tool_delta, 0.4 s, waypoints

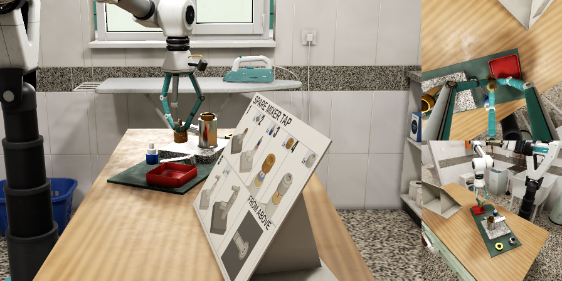R -83 345 1379, 0 100 0, -94 0 -35, 19, tips 0 -15 198, 13 8 199, -14 8 199. Camera 484, 0 27 96, 100 0 0

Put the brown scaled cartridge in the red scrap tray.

R539536543500500500486t500519493i473484488m528484487
